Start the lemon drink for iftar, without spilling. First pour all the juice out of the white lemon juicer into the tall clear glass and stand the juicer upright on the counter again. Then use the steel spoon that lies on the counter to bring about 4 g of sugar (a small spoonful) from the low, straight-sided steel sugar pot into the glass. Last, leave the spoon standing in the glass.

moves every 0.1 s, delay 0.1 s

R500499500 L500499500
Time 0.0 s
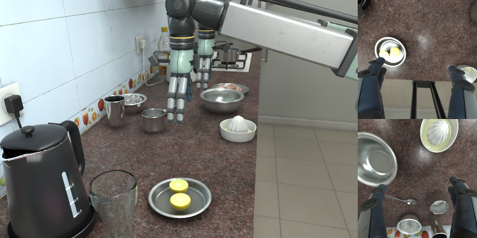C523 R522576508500600500475500403126t500425646i512574647m488574647e545521502 L500570426500600500525500597126t500575645i512426647m488426647e524515420

Lt500502499i500498499m500498499
Lt500510494i500490495m500490495
L501499500t500519488i500480489m500480489
Lt500522483i500476484m500476484
Lt500517486i500481487m500481487
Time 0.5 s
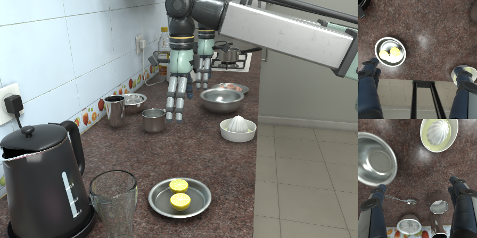C523 R522576508500600500475500403126t500425646i512574647m488574647e545521502 L500570426500600500525500597126t500589637i512412639m488412639e524515420

hold
Lt500504496
hold
R501499500 Lt500499501i500502501m500502501
R505499505500501500500 L502500502501504500500t500488510i500514508m500514508
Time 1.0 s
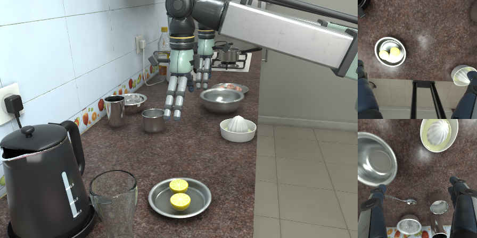C523 R522576508500600500475500403126t500425646i512574647m488574647e545521502 L500570426500600500525500597126t500602626i512397629m488397629e524515420

R512499514500503500500 L505502507502511499500
R521499525500506501500 L509504512504520499500t500488510i500510506m500510506
R529499534500508501500 L512506516505526498500t500490507i500508505m500508505
R535500539500509501500 L514507519506531498500t500495503
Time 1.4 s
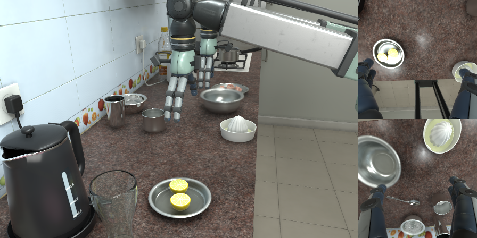C523 R525576512500600500472500404126t500425646i512574647m488574647e549521505 L502571428501600502536498593126t500590636i512410637m488410637e525516420

R539500541501509501500 L515507521506534498500t500496503i500505504m500505504
R542500541501510501500 L515508522506536499500t500498501i500502501m500502501
R544500540501511500500 L516508522507536499500t500489505i500508503m500508503
R546500539500511500500 L517508522507536498500t500497502i500505502m500505502
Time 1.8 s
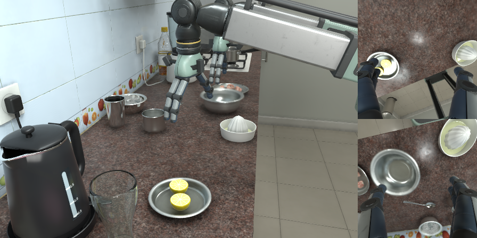C523 R538576526498600501461500408126t500425646i512574647m488574647e562521516 L507573435505600508570491571126t500584640i512416641m488416641e527518423

R547501537500511500500 L517507522507536498500t500493504i500508504m500508504
R549501535501511501500 L517507523508536499500t500505498i500495498m500495498
R550501533501511501500 L517507523508536499500i500496499m500496499
R550501530501511500500 L517508523508536499500
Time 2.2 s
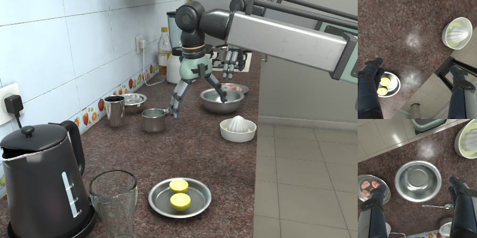C523 R555577540497600501449499414126t500425646i512574647m488574647e577522527 L513576443512598513593485532126t500578644i512422644m488422644e529522428

R548501527501511500500 L518508524508536499500
R544501522501510500500 L518508525508536499500
R538500518501508500500 L519508525508536499500
R526500511501506500500 L519509526508536499500
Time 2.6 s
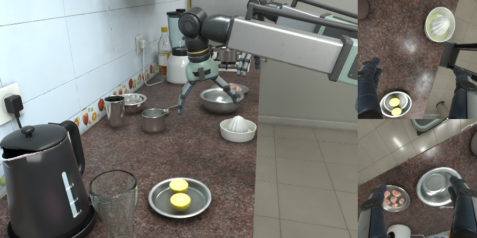C523 R572578550497600502438500422126t500425646i512574647m488574647e593523533 L519580452519597516598483487126t500583641i512418642m488418642e531525434

R514500506 L520510526509536499500
L520511526509536498500
L521511527509536498500
L522512528509536498500
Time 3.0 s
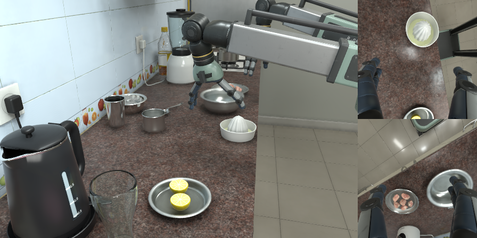C523 R579578553497600503434500425126t500425646i512574647m488574647e599524535 L527583461528595515582485444126t500583641i512418642m488418642e532529442

L523512528509536498500
L524513528509535498500
L523513528509533498500
L522513525508529498500
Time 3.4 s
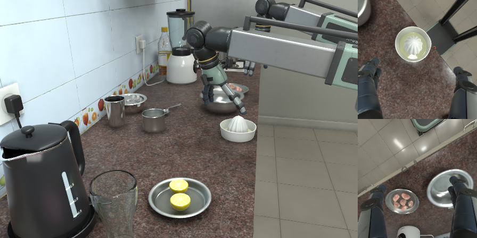C523 R579578553497600503434500425126t500425646i512574647m488574647e599524535 L535588471536593511549492413126t500583641i512418642m488418642e535534452

L519511522507525498500
L514507515505517499500
L507503508503509499500
hold
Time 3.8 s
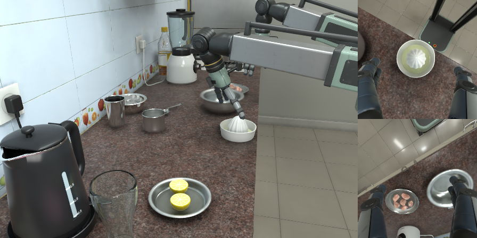C523 R579578553497600503434500425126t500425646i512574647m488574647e599524535 L542592480541591507519499402126t500583641i512418642m488418642e538538462

hold
L500499499
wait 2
R500498499 L500498499
hold
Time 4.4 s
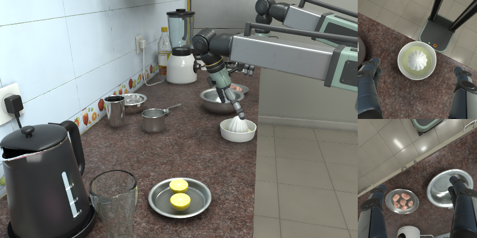C523 R579578553497600503434500425126t500425646i512574647m488574647e599524535 L543592480541591507516500401126t500583641i512418642m488418642e538539462

hold
L500499499
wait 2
L502508500
L504518501
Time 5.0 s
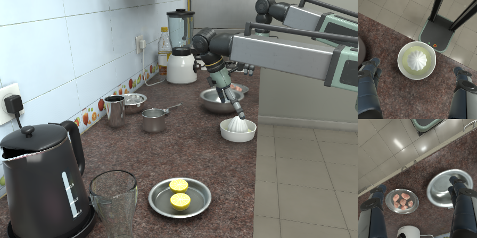C523 R579578553497600503434500425126t500425646i512574647m488574647e599523535 L543592480541591507516500401126t500583641i512418642m488418642e538539462

L507527501500501501500
L507529502
L507529501
L506526501
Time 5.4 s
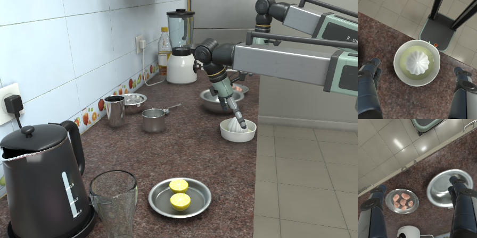C523 R579578553497600503434500425126t500425646i512574647m488574647e599523535 L545601481541591506515500401126t500583641i512418642m488418642e540545462

L506524500
L505521501
L505519500
L504515500
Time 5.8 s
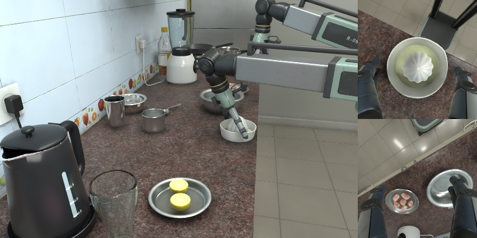C523 R579578553497600503434500425126t500425646i512574647m488574647e599523535 L547610481541591506515500401126t500583641i512418642m488418642e542553463

L502509500
hold
hold
L500499499
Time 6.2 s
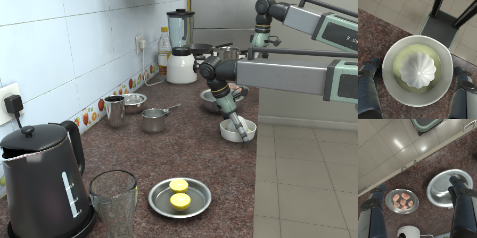C523 R579578553497600503434500425126t500425646i512574647m488574647e599523535 L548614481540591506515500401126t500583641i512418642m488418642e543557463

hold
Lt500494504i500506504m500506504
hold
Lt500494503i500507503m500507503
Lt500495502i500509502m500509502
Lt500497501
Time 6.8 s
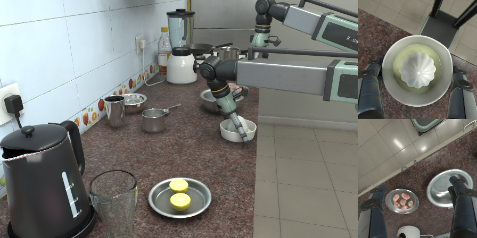C523 R579578553497600503434500425126t500425646i512574647m488574647e599523535 L548614481540591506515500401126t500577645i512425646m488425646e543557463

Li500505500m500505500
Lt500500499i500504500m500504500
Lt500502499i500504500m500504500
Li500504500m500504500
Li500504500m500504500
Li500499500m500504500
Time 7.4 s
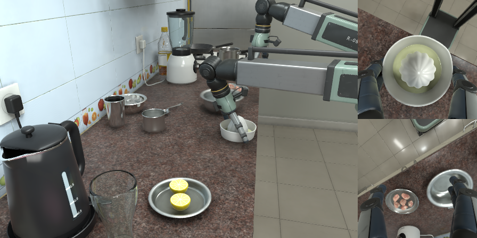C523 R579578553497600503434500425126t500425646i512574647m488574647e599523535 L548614481540591506515500401124t500576644i512435647m488435647e543557463

Lm500504500
Lt500493503i500503501m500502501
Lt500483506i500512502m500509502
Lt500474506i500519502m500517502
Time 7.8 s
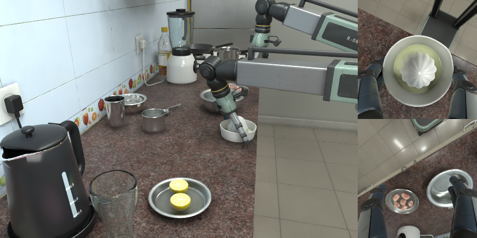C523 R579578553497600503434500425126t500425646i512574647m488574647e599523535 L548614481540591506515500401123t500576645i512435647m488438647e543557463

Lt500473506i500520502m500522502
Lt500476505i500520502
Lt500479504i500521502m500523502
hold
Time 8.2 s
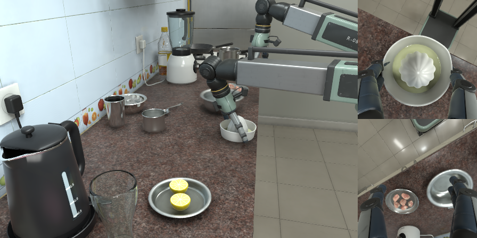C523 R579578553497600503434500425126t500425646i512574647m488574647e599523535 L548613481540591506515500401115t500569647i512437647m488438647e543557463

Lt500479505
hold
hold
L500495499
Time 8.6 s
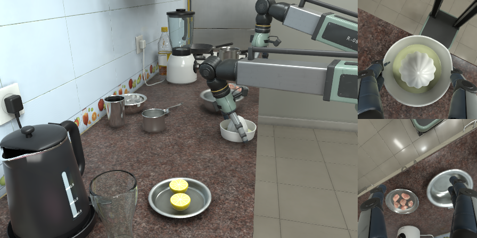C523 R579578553497600503434500425126t500425646i512574647m488574647e599523535 L548614481540591507515500401115t500570646i512438647m488438647e543557463

L499490498499499500500
L497486494500497500500
L495484488500494500500
L491483480500490500500
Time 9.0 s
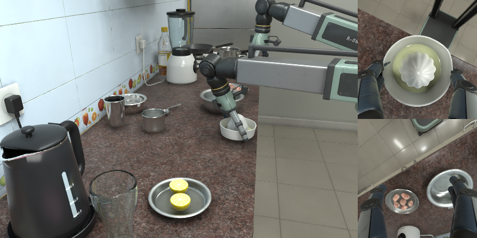C523 R579578553497600503434500425126t500425646i512574647m488574647e599523535 L547611481540591507517500401115t500570646i512438647m488438647e543555462

L488484473500486500500
L485485466500482500500
L483486461500480500500
L482485458500479500500
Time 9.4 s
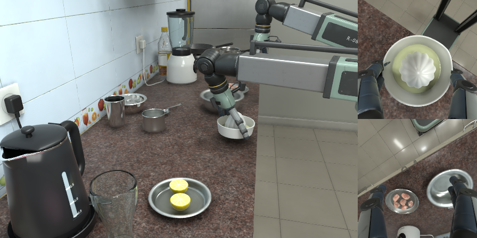C523 R579578553497600503434500425126t500425646i512574647m488574647e599523535 L543606472539591513532500405115t500570646i512438647m488438647e541550452

L481484457500479500500
L481484457500479500500
L481484457500479500500
L481484456500480500500
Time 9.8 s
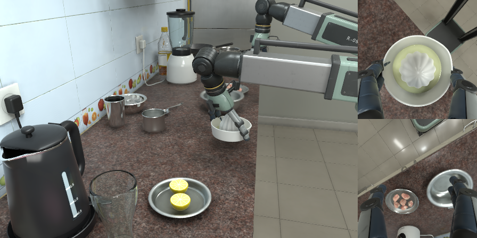C523 R579578553497600503434500425126t500425646i512574647m488574647e599523535 L537601458534591523555500417115t500570646i512438647m488438647e539546434

L481483456499480500500
L481483456499480500500t500479505i500521503
L481483457500481500500
L481483457500481500500
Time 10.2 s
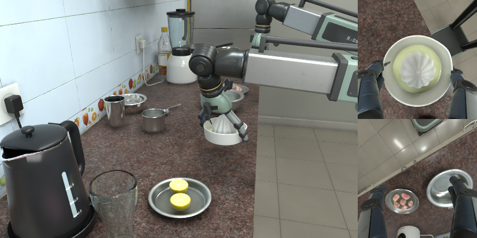C523 R579578553497600503434500425126t500425646i512574647m488574647e599523535 L529596442527591530575500433115t500570646i512438647m488438647e537542417

L481483457500481500500
L481482457500481500500
L481482457500482500500
L481483457500482500500
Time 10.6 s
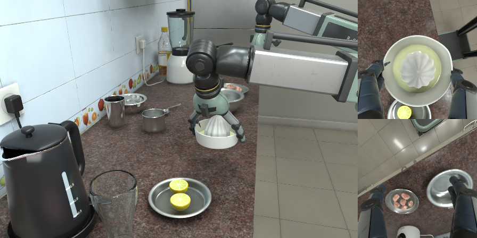C523 R579578553497600503434500425126t500425646i512574647m488574647e599523535 L522590427519591536588500453115t500570646i512438647m488438647e535537402

L481483457499482500500
L481483457499482500500
L481483457500482500500
L481483457500481500500t500480505i500522502m500523502
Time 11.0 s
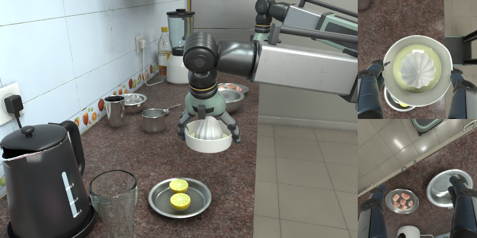C523 R579578553497600503434500425126t500425646i512574647m488574647e599523535 L515584412511591539597500474115t500570646i512438647m488438647e533532388

L481483457500481501500
L481484457499481501500
L481485457500481500500
L480485457500481500500
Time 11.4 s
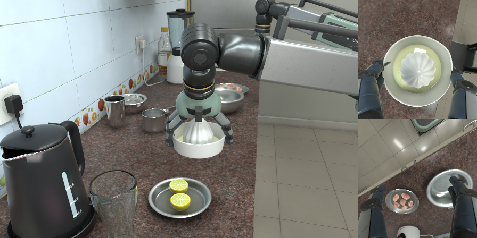C523 R579578553497600503434500425126t500425646i512574647m488574647e599523535 L508578396501591541600500497115t500570646i512438647m488438647e531527374

L480485457500480500500
L480485457499480500500
L481486458499480500500
L481488458500479500500
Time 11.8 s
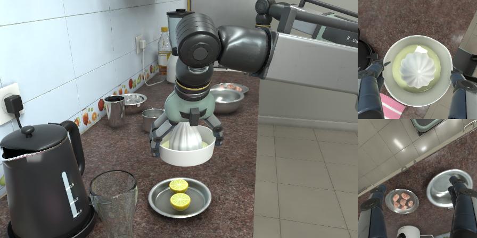C523 R579578553497600503434500425126t500425646i512574647m488574647e599523535 L500574381492591540598500521115t500570646i512438647m488438647e529523361

L481489458500479501500
L481490459500479501500
L481490460499479501500t500481504
L482492461500478500500
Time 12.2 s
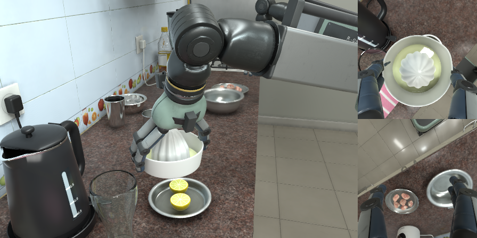C523 R579578553497600503434500425126t500425646i512574647m488574647e599523535 L493570366482591536589500545115t500570646i512438647m488438647e528520350

L482493463500478500500
L483495464500478500500
L483496466499479501500
L484497467499479501500
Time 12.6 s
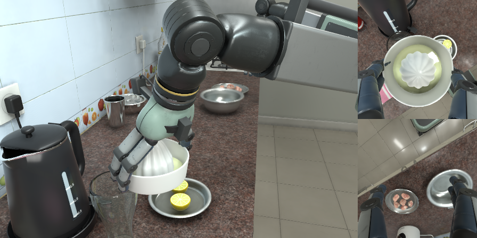C523 R579578553497600503434500425126t500425646i512574647m488574647e599523535 L486568352473591530574499568114t500570646i512438647m488439647e526518342

L484499468500479500500
L484500471500479500500
L485501475500480500500
L487502482499482500500
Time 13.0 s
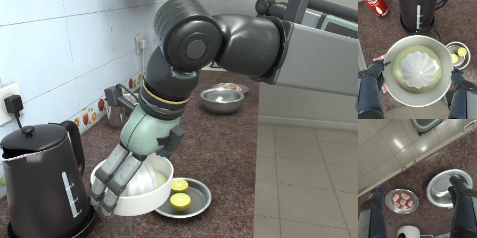C523 R579578553497600503434500425126t500425646i512574647m488574647e599523535 L480568341466591522554499584114t500570646i512439647m488439647e523518336

L489502489499486500500
L491502498497491500500
L493501505495495500500
L496499508493498499500
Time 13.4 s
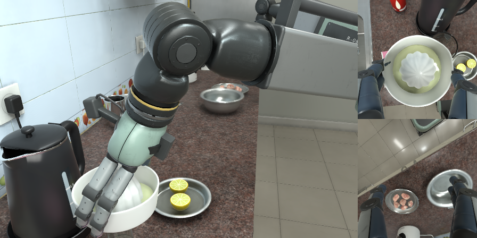C523 R579578553497600503434500425126t500425646i512574647m488574647e599523535 L475569335463592514537500593114t500570646i512439647m488439647e521518335

L497496508491500498500
L498494506491501498500
L498494504492501498500
L499495503
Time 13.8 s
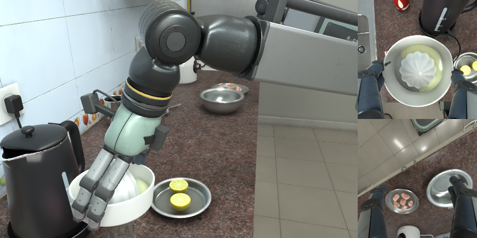C523 R579578553497600503434500425126t500425646i512574647m488574647e599523535 L474569338464593505536509593114t500570646i512439647m488439647e519517342

L500496501497500500500
hold
hold
hold
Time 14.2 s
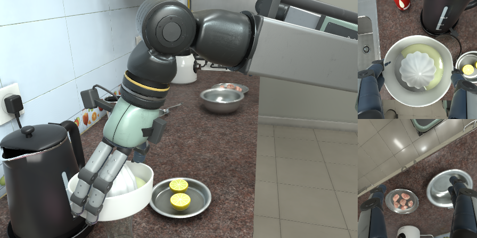C523 R579578553497600503434500425126t500425646i512574647m488574647e599523535 L474568338465594500536513592114t500570646i512439647m488439647e518516345

hold
hold
L501499501
L501500502
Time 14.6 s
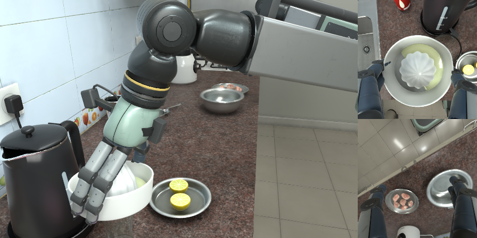C523 R579578553497600503434500425126t500425646i512574647m488574647e599523535 L474568338465594500536513592114t500570646i512439647m488439647e518516345

hold
Lt500482505i500522503m500523502
hold
hold
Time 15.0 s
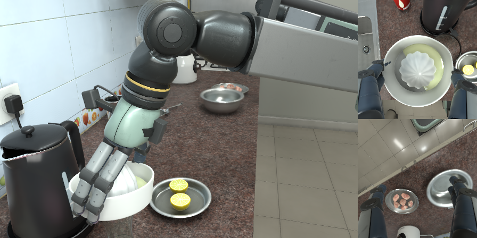C523 R579578553497600503434500425126t500425646i512574647m488574647e599523535 L474568338465594500536513592114t500571646i512439647m488439647e518517345

L500496501497501499500
L499494503493501498500
L498491505488502497500
L497490506485502497500
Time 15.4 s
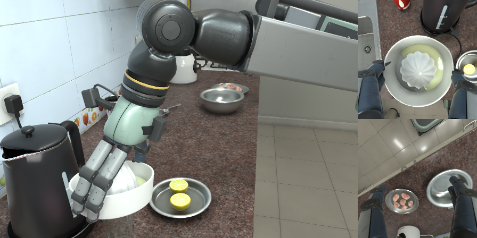C523 R579578553497600503434500425126t500425646i512574647m488574647e599523535 L474568339466594497537516591115t500572645i512439648m488440647e518516347

L497490507483502496500
L497490508482502496500
L498492507483502497500
L498493506485502497500
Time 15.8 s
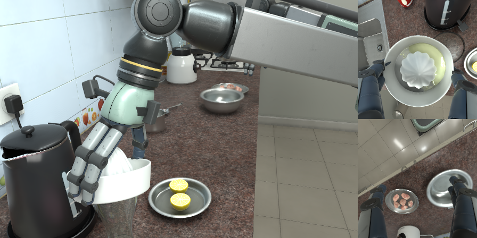C523 R579578553497600503434500425126t500425646i512574647m488574647e599523535 L472565341470593480540532586115t500572645i512439648m488440647e515514358

L498494506487502498500
L498495506488502498500
L499496505489501498500
L499496505489501498500
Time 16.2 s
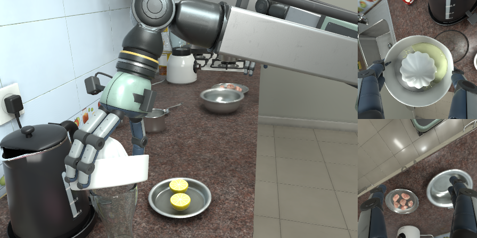C523 R579578553497600503434500425126t500425646i512574647m488574647e599523535 L472563342472589465544545578115t500572645i512439648m488440648e513515367

L499496505489501498500
L499496505489502498500
L499496505489502498500
L499496505489501499500
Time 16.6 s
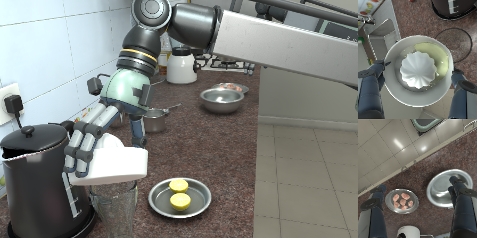C523 R579578553497600503434500425126t500425646i512574647m488574647e599523535 L471562344473584453546554570115t500572645i512439648m488440648e512516374

L499496506489501499500
L499497506489501499500
L499497506489502498500
L499498506489502498500
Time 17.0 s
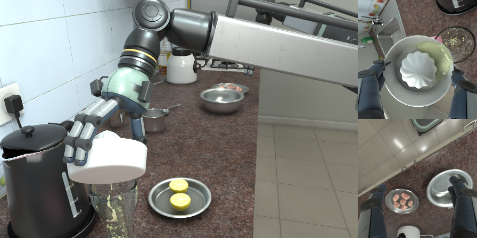C523 R579578553497600503434500425126t500425646i512574647m488574647e599523535 L471561345474577442548562562115t500572645i512439648m488440648e511519381

L500498505489501498500
L500498506489501499500
L500498506489501499500
L499498506489502499500
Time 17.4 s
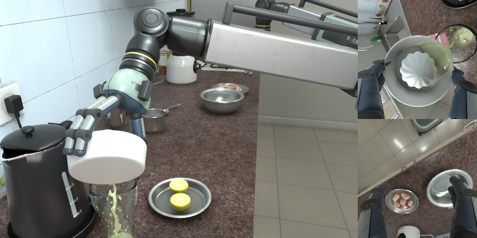C523 R579578553497600503434500425126t500425646i512574647m488574647e599523535 L470561347474570433551569552115t500572645i512439648m488440648e511523388

L499499506489502499500
L499499506489502499500
L500498506489501499500
L500498507488501499500
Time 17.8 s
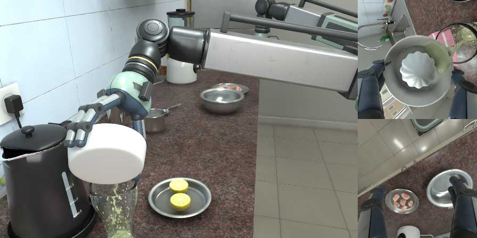C523 R579578553497600503434500425126t500425646i512574647m488574647e599523535 L470560349473560425553575541115t500572645i512439648m488440648e511528394

L500498508487502499500
L499497508486502499500
L499496509485502499500
L499496510484502499500
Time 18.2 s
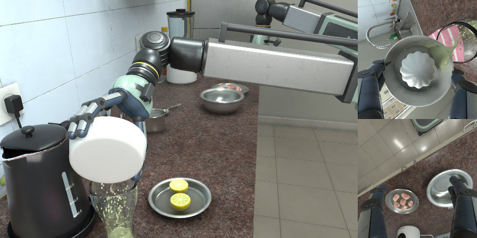C523 R579578553497600503434500425126t500425646i512574647m488574647e599523535 L470560351472548417554579528115t500572645i512439648m488440648e511533400

L500497510483502499500
L500497511482502499500
L500498511481502499500
L500497511481503499500
